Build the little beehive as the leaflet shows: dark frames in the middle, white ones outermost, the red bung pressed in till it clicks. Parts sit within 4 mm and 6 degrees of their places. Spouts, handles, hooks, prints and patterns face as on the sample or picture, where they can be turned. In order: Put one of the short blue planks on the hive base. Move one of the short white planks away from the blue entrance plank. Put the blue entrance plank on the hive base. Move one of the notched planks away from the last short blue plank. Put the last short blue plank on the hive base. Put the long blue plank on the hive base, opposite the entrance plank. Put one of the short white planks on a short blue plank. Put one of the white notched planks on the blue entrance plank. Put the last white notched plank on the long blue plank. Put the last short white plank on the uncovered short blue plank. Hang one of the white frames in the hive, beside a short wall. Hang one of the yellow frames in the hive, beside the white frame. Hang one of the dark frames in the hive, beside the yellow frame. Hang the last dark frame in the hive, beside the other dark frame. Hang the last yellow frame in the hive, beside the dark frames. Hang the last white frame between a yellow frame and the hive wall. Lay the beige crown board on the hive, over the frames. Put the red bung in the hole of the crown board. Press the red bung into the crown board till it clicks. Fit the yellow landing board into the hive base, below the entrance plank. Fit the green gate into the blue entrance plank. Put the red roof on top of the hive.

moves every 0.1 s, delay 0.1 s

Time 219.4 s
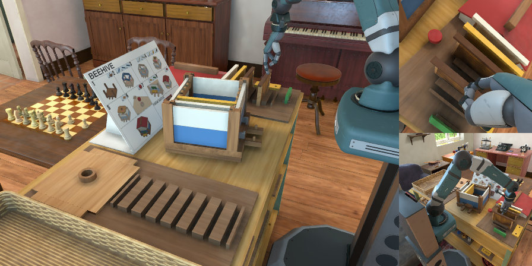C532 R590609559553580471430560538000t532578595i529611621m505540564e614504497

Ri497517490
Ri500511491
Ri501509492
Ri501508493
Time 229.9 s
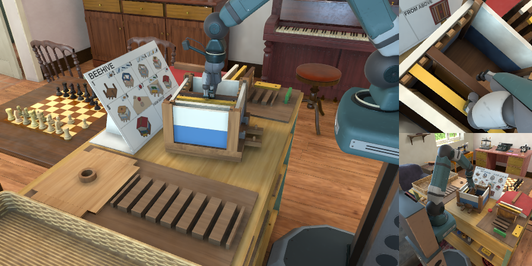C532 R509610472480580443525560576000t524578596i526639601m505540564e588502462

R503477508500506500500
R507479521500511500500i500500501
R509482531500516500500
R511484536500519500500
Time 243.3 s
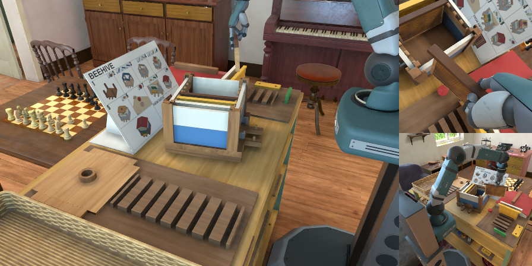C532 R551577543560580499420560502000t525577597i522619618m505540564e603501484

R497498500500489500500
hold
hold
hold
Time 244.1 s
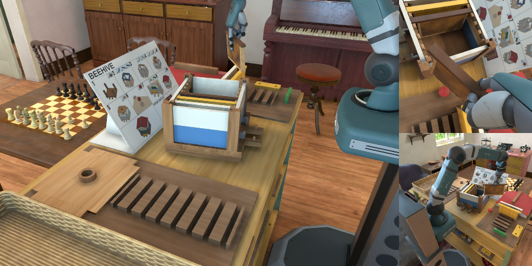C532 R548576544558580515423560479000t525577597i522619618m505540564e601501484

R492497494500484500500
R491497490500489500500
R492498486500501500500
R495499484500512500500
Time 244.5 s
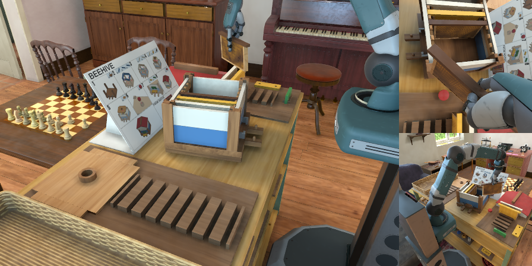C532 R545575540556580523427560469000t525577597i522619618m505540564e600501482

R496499483500518500500
R497499483500520501500
R496500483500520501500
R496500483500519500500
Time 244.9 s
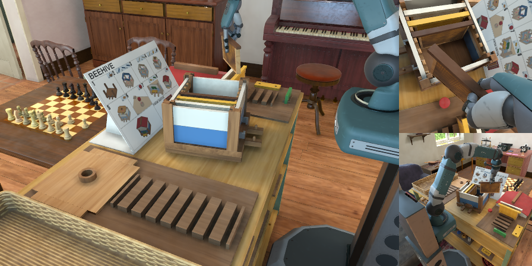C532 R543575532560580508421560490000t525577597i522619618m505540564e601500479

R495499483500519500500
R495499483500520500500
R495500483500520500500
R495500483500519500500
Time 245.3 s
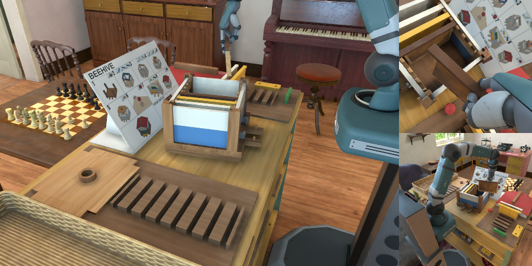C532 R541575524559580490421560513000t525577597i522619618m505540564e602498476

R494500483500519500500
R494499483500519500500
R493499483500519501500
R493500483500519501500
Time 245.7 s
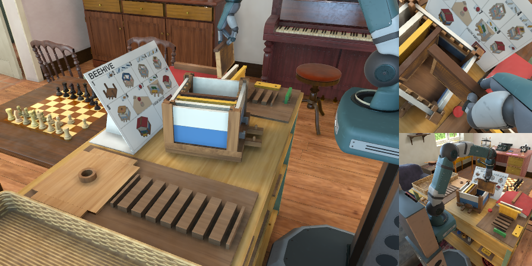C532 R538575517554580474428560535000t525577597i522619618m505540564e603497474

R492500483500520500500
R491499483500520500500
R491500483500519500500
R492500483500519501500
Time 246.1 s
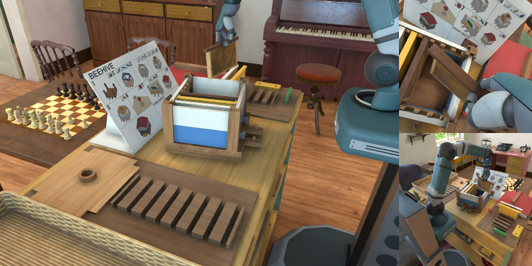C532 R534575509545580459441560554000t525577597i522619618m505540564e603496471

R491499484500519501500
R491499484500519500500
R490500484500519500500
R490500484500520500500
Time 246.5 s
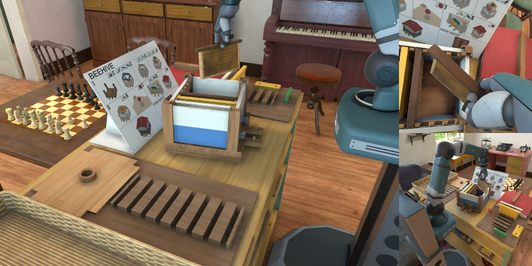C532 R529575501531580449458560568000t525577597i522619618m505540564e604496469

R490499484500520500500
R489499485500519500500
R489500485500519501500
R489501486500519501500
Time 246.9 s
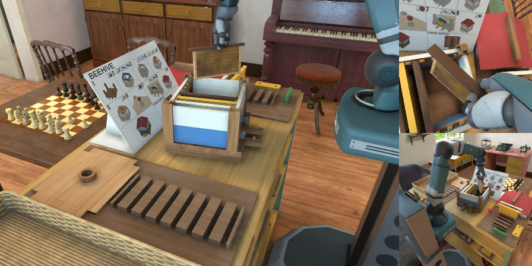C532 R524575495515580442479560577000t525577597i522619618m505540564e604495466

R489501486500519500500
R488502487500520500500
R488503487500520500500
R488504487500519500500
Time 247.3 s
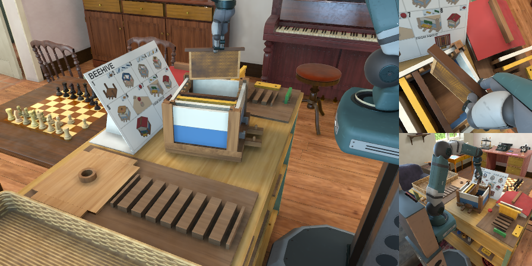C532 R518576489498580440503560580000t525577597i522619618m505540564e602495465

R488504487500519500500
R489505489500518501500
R492507492500513501500
R495509495500508500500
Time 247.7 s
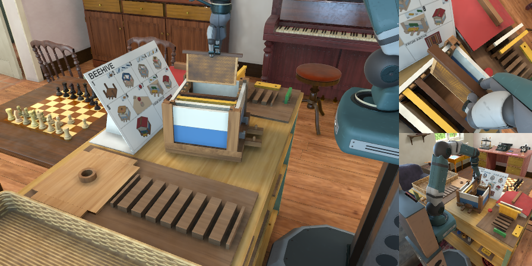C532 R513579484483580442522560577000t525577597i522619618m505540564e601496463

R498507498500504500500
hold
hold
hold
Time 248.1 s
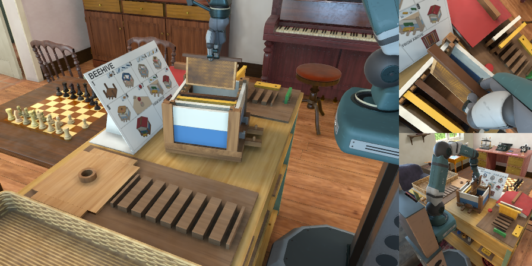C532 R512580484481580443524560576000t525577597i522619618m505540564e600496463

R501505499500496500500
R502512497500494500500
R502521496500495500500
R500528496
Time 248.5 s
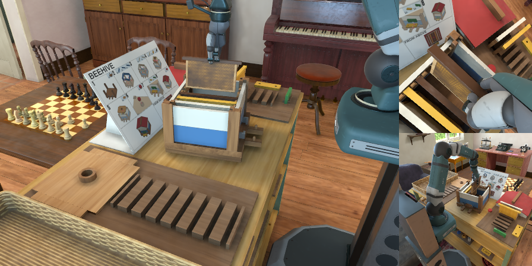C532 R513585483484580442520560577000t525577597i522619618m505540564e599497464

R499531496
R499532496
R499531496
R499529496
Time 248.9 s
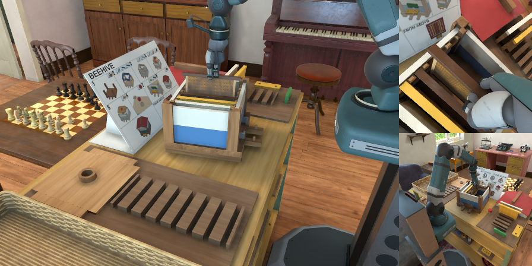C532 R513597481485580442519560577000t525577597i522619618m505540564e595499464

R500524497
R500518499
R500512500
R500510500
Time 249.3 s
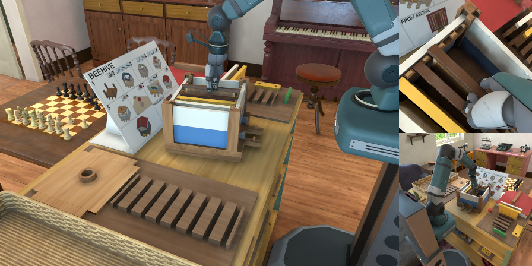C532 R512607480484580442519560577000t525577597i522619618m505540564e590501465

R500508500
R501507500
hold
hold
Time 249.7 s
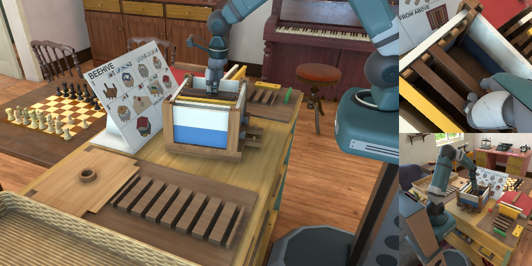C532 R513610480484580442519560577000t525577596i522620617m505540564e589502466

hold
Rt500500501i501508495
Rt500500501i502510492
Rt500500499i503508493
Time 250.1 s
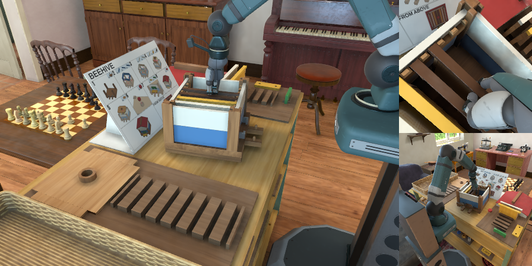C532 R513610480484580442519560577000t525577597i523627613m505540564e589502466

R499502499t500500499i504508493
Ri504508493
R500501499i503508493
Ri500508493
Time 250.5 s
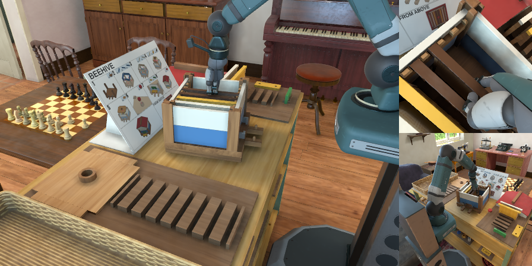C532 R512610480484580442519560578000t525577596i527633608m505540564e589502466

Rt500500501i499508492
Ri498507493
Ri499504496
hold
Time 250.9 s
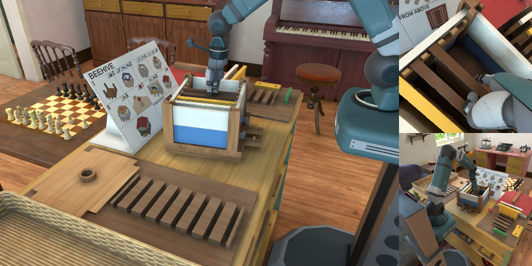C532 R513610480484580442519560578000t525578596i526640602m505540564e589502466

Ri500499500
R499500499i500499500
R499492498i500499501
R499483499500501500500
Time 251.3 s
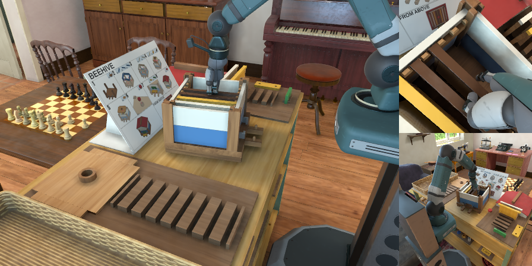C532 R512609480484580442519560577000t525578596i526640601m505540564e590502465

R502476507500506500500
R504475517500511500500
R505476526500515500500
R505479530500517500500
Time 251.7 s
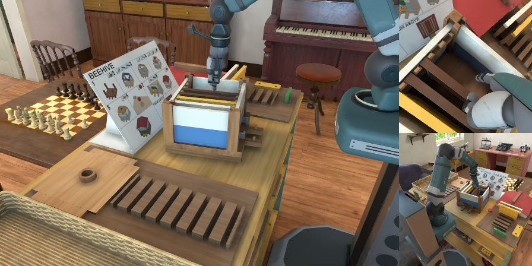C532 R513599486476580445530560574000t525577597i526640602m505540564e595499466

R506484532500518500500
R506488533500519500500
R506495534500519500500
R506501534500519500500
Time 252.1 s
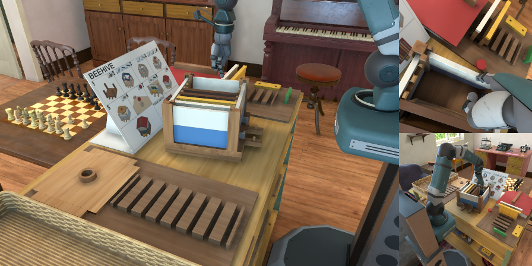C532 R516594500461580453549560563000t525577597i526640602m505540564e597499469

R506505534500518500500
R506507534500518500500
R506508534500519500500
R507507535500519500500
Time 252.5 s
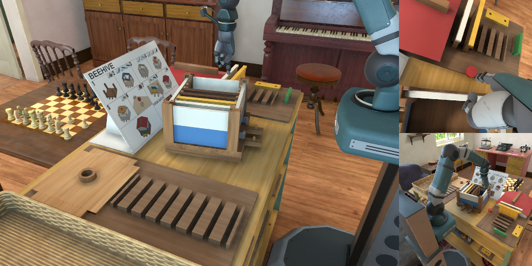C532 R518596515450580465564560547000t525577597i526640602m505540564e596501475

R507507535500519500500
R508507536500519500500
R508508536500519500500
R508507536500519500500
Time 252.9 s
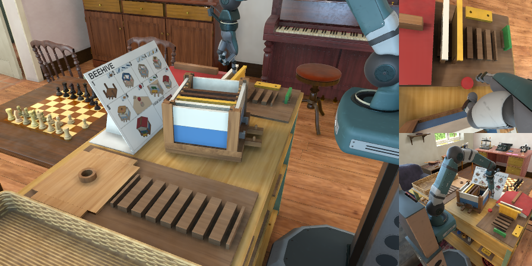C532 R521599531443580480575560527000t525577597i526640602m505540564e595504482

R508507536500519500500
R508507536500519500500
R509508536500519500500
R509508537500519500500
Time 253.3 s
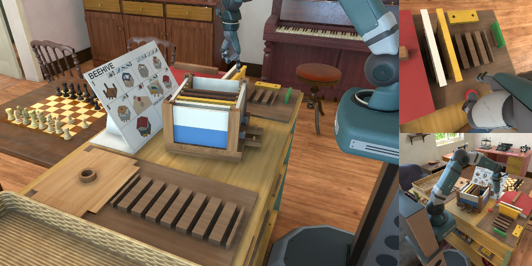C532 R524602545440580495579560507000t525577597i526640602m505540564e594507487

R510507537500518500500
R510507537500518500500
R510507537500519500500
R510507536500519500500
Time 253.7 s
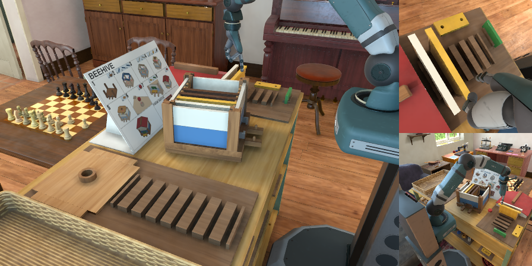C532 R529606564441580513578560482000t525577597i526640602m505540564e592515498

R510507534500518500500
R510506532501516501500
R508505525501513501500
R505503516500509500500
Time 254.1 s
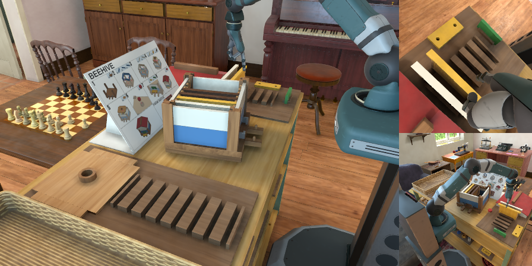C532 R533608577445580526572560467000t525577597i526640602m505540564e592520503

R503501508
hold
hold
hold
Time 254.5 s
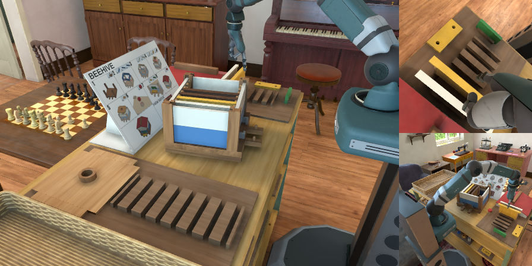C532 R534608580447580528570560462000t525577597i526640602m505540564e592522506

hold
Rt507501498i503482514
Ri504476517
hold
Rt502500499i501489506
